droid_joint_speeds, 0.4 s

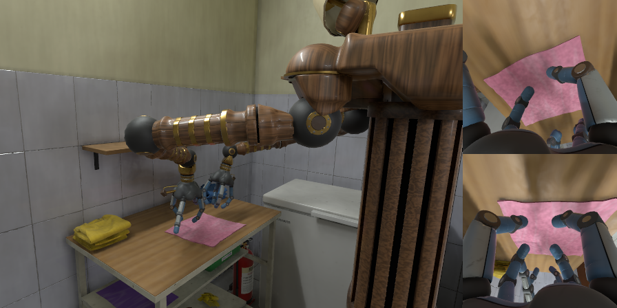R joints 49 77 -103 98 83 -62 -87, 703 -160 92, 8 32 -94, -73 66 16, 66, tips 0 -43 179, 43 0 179, 0 43 178, -43 0 179. L joints 29 85 -109 96 81 -68 -85, 686 61 89, 4 -5 -100, 90 45 1, 40, tips 0 30 179, 146 0 157, 0 -30 179, -143 0 160. Torso joints 384. Base. Camera -132 897 592, 56 -81 -17, -82 -58 3

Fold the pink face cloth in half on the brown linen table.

[-0.27, -0.04, 0.08, -0.47, 0.25, -0.07, -0.31, 0.66, 0.000, 0.000, 0.000, 0.000, 0.000, 0.000, 0.000, 0.000, 0.000, 0.000, 0.000, 0.000, -0.09, -0.05, 0.01, -0.39, 0.14, 0.01, -0.76, 0.79, 0.000, 0.000, 0.000, 0.000, 0.000, 0.000, 0.000, 0.000, 0.000, 0.000, 0.000, 0.000, 0.002, 0.000, 0.000, 0.000]
